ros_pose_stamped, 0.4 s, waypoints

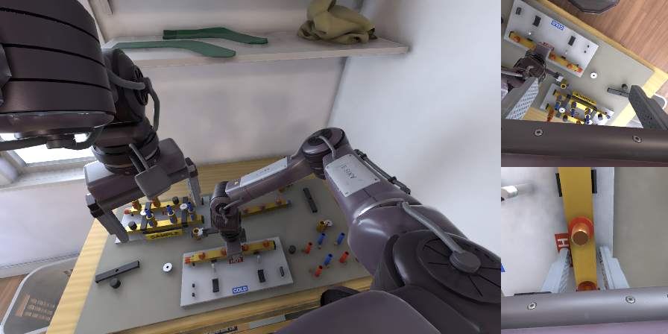R 442 -205 45, -2 -5 -100, 91 -40 0, 35. L 373 -44 477, 0 0 -100, 0 100 0, 110. Base. Camera 125 -50 764, 61 -43 -67, -57 -82 0
right_pose: {position: {x: 0.4417, y: -0.2049, z: 0.0446}, orientation: {x: 0.838, y: 0.546, z: -0.022, w: 0.016}}
right_gripper: {position: 0.0355}
left_pose: {position: {x: 0.3734, y: -0.0443, z: 0.4771}, orientation: {x: 0.000, y: -1.000, z: -0.001, w: 0.001}}
left_gripper: {position: 0.1100}
base: {forward: 0.0000, left: 0.0000, turn_left: 0.000}

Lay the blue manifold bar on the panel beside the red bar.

right_pose: {position: {x: 0.4458, y: -0.2101, z: 0.0776}, orientation: {x: 0.837, y: 0.546, z: -0.025, w: 0.018}}
left_pose: {position: {x: 0.3730, y: -0.0438, z: 0.4774}, orientation: {x: 0.000, y: -1.000, z: 0.000, w: 0.001}}
base: {forward: 0.0000, left: 0.0002, turn_left: 0.000}
